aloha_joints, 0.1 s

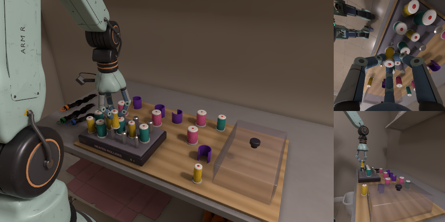R joints -6 4 127 -2 41 21, 342 32 172, 0 -1 -100, 97 -23 0, 19, tips 0 -17 146, 15 9 146, -15 9 146. Torso joints 277. Base. Camera -234 -344 578, 81 27 -51, 32 -95 0
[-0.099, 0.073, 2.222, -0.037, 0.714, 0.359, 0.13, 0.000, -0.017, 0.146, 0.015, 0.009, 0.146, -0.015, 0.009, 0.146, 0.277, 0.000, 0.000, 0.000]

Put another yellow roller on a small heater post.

[-0.133, 0.094, 2.205, -0.015, 0.711, 0.389, 0.03, 0.000, -0.010, 0.143, 0.007, 0.004, 0.142, -0.005, 0.003, 0.141, 0.277, 0.000, 0.000, 0.000]
